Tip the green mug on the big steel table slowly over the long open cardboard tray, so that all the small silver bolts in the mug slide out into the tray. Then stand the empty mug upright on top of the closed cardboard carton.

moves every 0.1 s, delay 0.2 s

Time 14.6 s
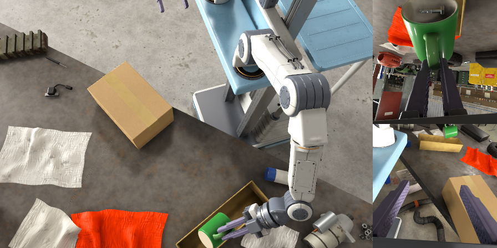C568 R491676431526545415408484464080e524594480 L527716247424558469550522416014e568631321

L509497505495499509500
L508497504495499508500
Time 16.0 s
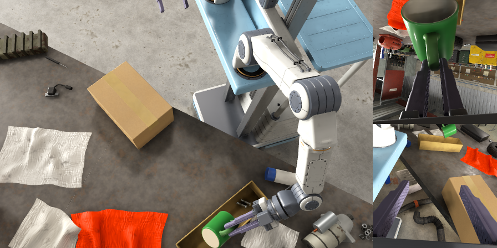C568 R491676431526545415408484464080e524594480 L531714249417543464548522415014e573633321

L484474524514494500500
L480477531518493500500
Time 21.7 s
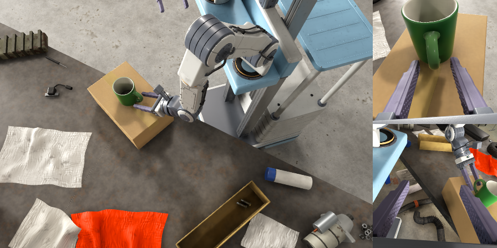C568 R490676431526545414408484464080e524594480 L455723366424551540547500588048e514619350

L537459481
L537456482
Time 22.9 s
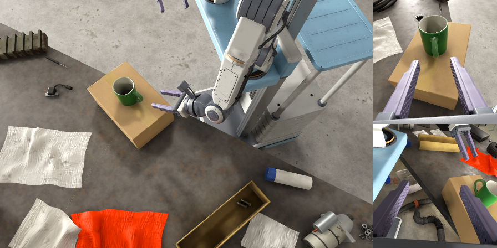C568 R491676431526545414408484464080e524594480 L475700355424551540547500588048e540602358

hold
hold
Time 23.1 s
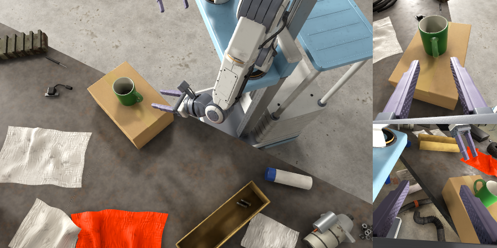C568 R491676431526545414408484464080e524594480 L475700355424551540547500588048e540602358

hold
hold
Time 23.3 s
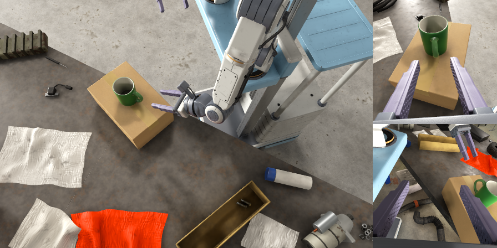C568 R491676431526545414408484464080e524594480 L475700355424551540547500588048e540602358

hold
hold
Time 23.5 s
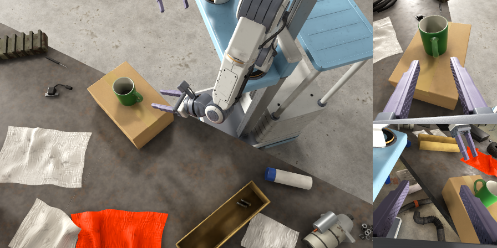C568 R491676431526545414408484464080e524594480 L475700355424551540547500588048e540602358

done
